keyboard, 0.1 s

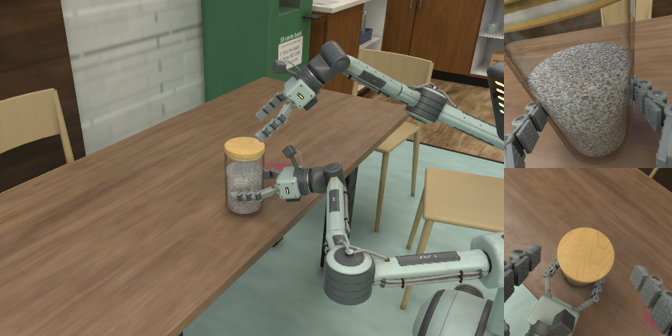R 19 460 1089, -70 72 1, 2 0 100, 116. L -21 624 1093, -92 26 30, 31 0 95, 97. Camera 685, 0 46 89, 100 -1 0

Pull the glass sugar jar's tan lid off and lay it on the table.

R> a5 f5 w1 L> x10
